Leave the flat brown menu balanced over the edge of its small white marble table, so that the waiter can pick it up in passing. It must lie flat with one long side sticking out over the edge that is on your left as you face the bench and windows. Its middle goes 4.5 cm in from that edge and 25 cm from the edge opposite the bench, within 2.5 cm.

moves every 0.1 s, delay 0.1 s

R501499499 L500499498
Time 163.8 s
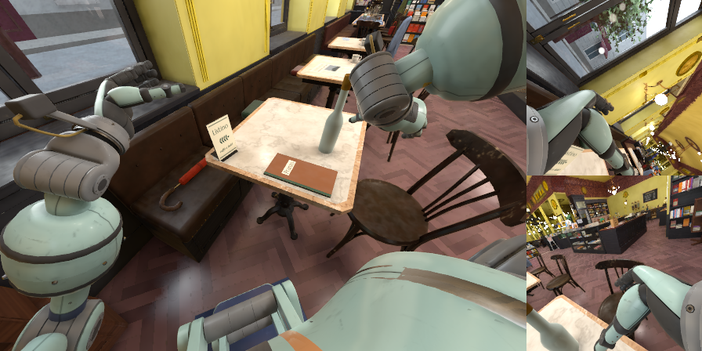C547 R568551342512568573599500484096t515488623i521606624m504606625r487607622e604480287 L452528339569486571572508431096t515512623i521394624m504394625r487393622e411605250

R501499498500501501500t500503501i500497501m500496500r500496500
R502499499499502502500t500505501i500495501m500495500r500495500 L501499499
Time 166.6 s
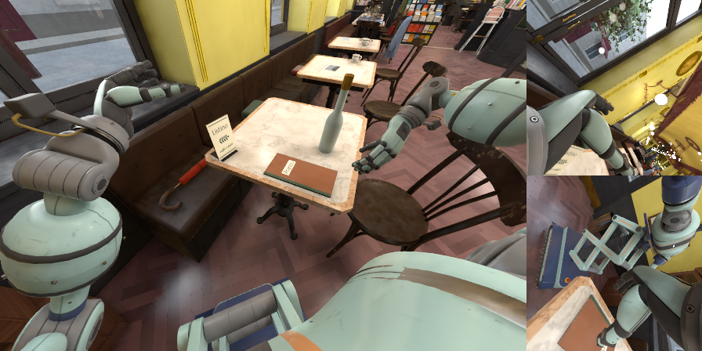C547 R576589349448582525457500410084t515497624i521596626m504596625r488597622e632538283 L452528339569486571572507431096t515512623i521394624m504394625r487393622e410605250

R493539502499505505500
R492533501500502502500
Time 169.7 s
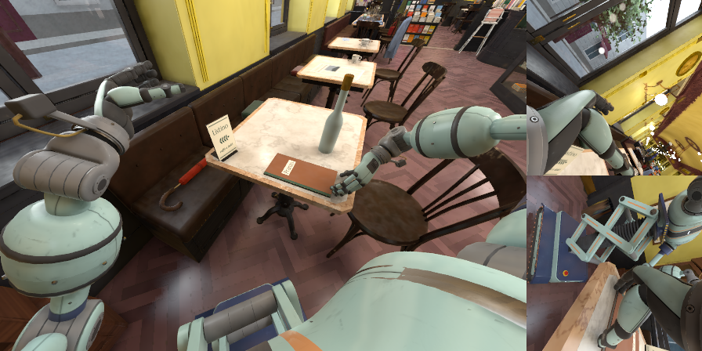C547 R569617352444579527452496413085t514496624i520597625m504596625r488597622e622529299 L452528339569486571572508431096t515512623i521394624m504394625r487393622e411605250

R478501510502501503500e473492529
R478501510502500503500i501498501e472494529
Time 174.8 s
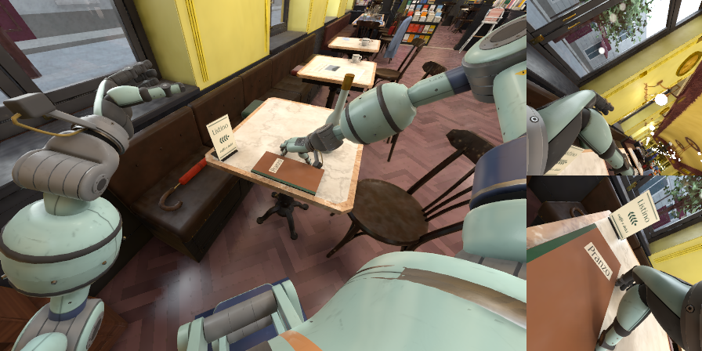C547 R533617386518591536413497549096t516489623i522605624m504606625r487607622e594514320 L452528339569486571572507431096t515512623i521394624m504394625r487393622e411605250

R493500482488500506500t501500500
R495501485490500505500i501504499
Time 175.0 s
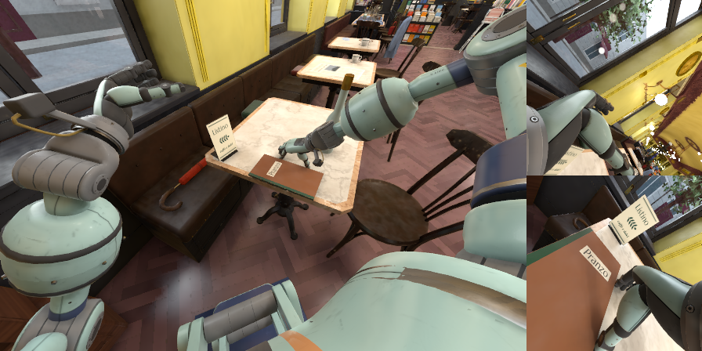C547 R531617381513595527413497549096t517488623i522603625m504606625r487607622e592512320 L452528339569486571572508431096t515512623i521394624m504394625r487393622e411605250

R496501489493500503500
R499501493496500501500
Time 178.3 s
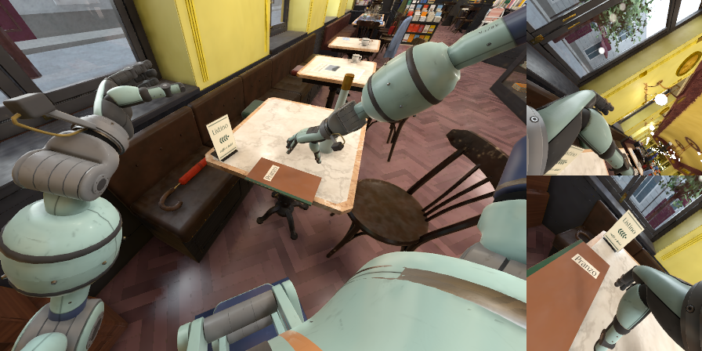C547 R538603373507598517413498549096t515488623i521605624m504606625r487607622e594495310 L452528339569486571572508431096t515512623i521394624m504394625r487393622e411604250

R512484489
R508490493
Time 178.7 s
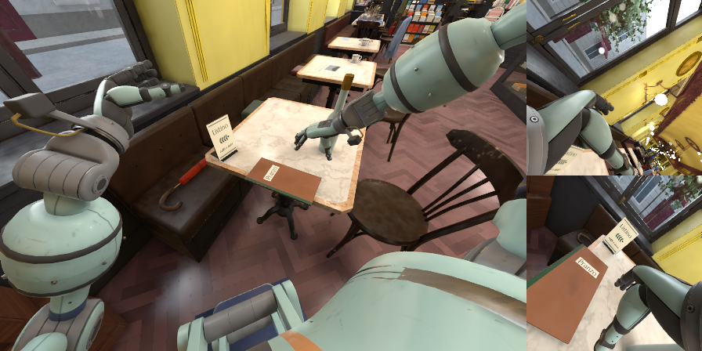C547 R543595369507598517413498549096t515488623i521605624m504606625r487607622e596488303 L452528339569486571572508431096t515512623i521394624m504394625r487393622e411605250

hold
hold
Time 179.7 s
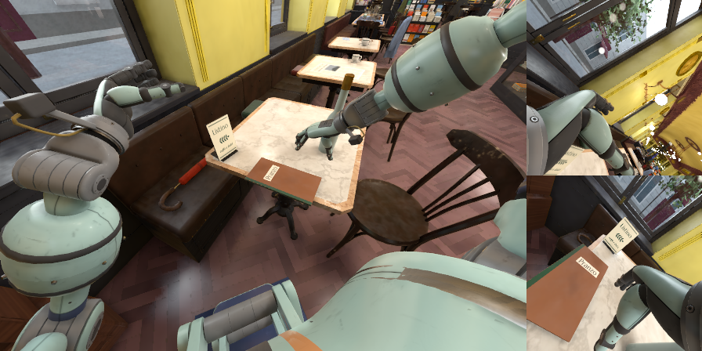C547 R544595369507598516413498549096t515488623i521605624m504606625r487607622e596488303 L452528339569486571572507431096t515512623i521394624m504394625r487393622e411604250

hold
hold
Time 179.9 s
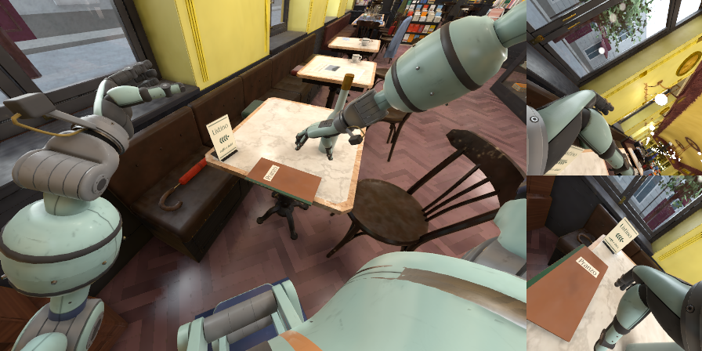C547 R544595369507598516413498549096t515488623i521605624m504606625r487607622e596488303 L452528339569486571572507431096t515512623i521394624m504394625r487393622e411605250

hold
hold
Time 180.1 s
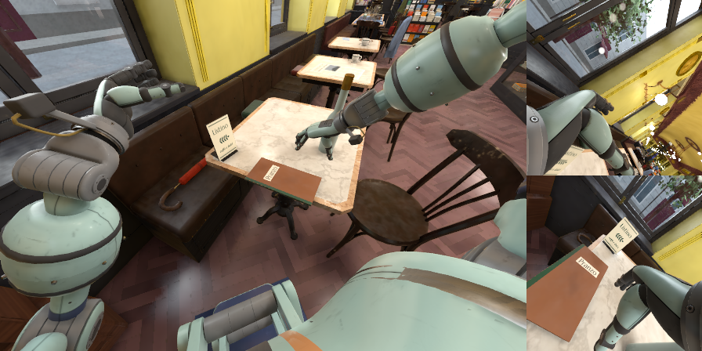C547 R544595369507598516413498549096t515488623i521605624m504606625r487607622e596488303 L452528339569486571572507431096t515512623i521394624m504394625r487393622e411604250

hold
hold
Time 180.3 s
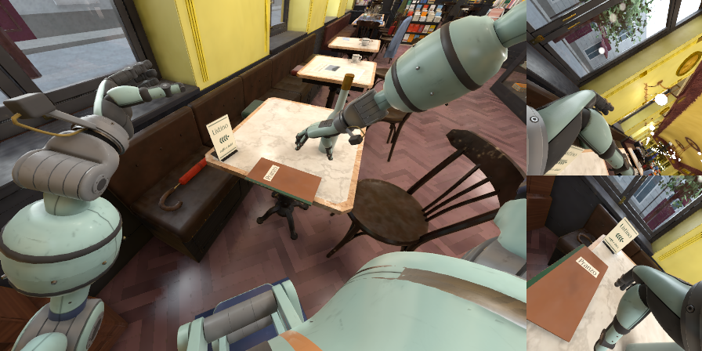C547 R544595369507598516413498549096t515488623i521605624m504606625r487607622e596488303 L452528339569486571572507431096t515512623i521394624m504394625r487393622e411605250

hold
hold
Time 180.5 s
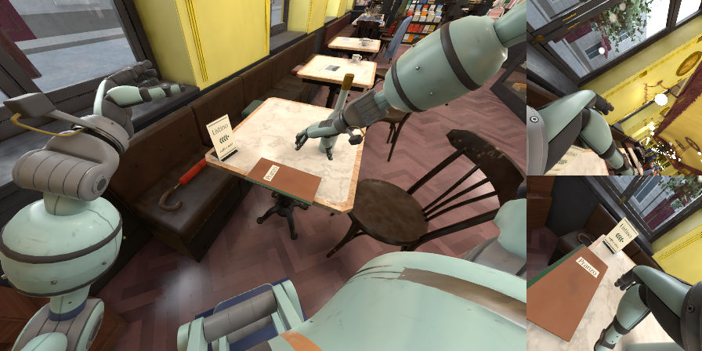C547 R544595369507598516413498549096t515488623i521605624m504606625r487607622e596488303 L452528339569486571572507431096t515512623i521394624m504394625r487393622e411605250

hold
hold
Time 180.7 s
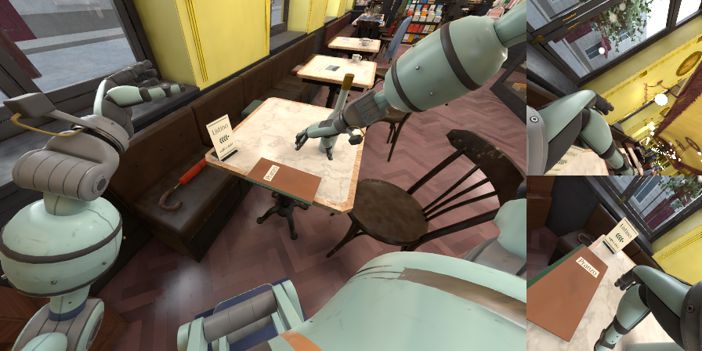C547 R544595369507598516413498549096t515488623i521605624m504606625r487607622e596488303 L452528339569486571572507431096t515512623i521394624m504394625r487393622e411605250

hold
hold
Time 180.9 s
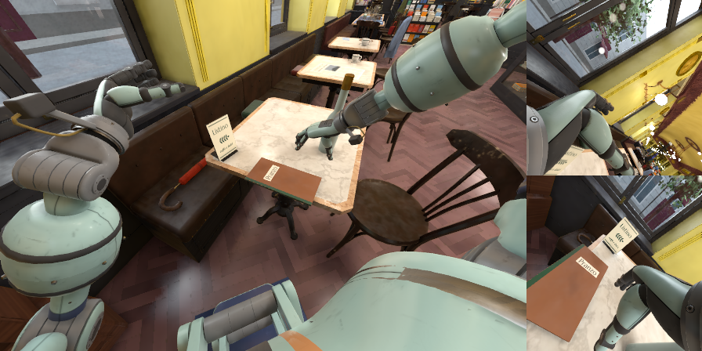C547 R544595369507598516413498549096t515488623i521605624m504606625r487607622e596488303 L452528339569486571572507431096t515512623i521394624m504394625r487393622e411605250

done
